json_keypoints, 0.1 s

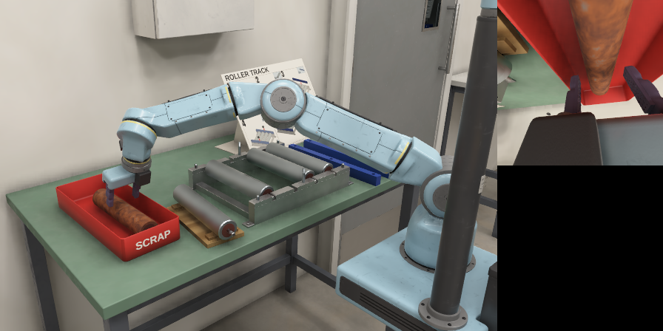R 616 480 72, 32 1 -95, -5 100 -1, 58. Base. Camera -399 951 589, 71 -59 -38, -64 -77 -1
{"arm": {"points": [577.2, 478.8, 185.3, 617.6, 440.7, 71.9, 614.0, 519.0, 71.4]}, "base": [0.0, 0.0, 0.000]}

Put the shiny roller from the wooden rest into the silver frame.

{"arm": {"points": [563.3, 457.9, 230.0, 597.7, 419.1, 114.9, 596.2, 497.5, 114.7]}, "base": [0.0, 0.2, 0.000]}
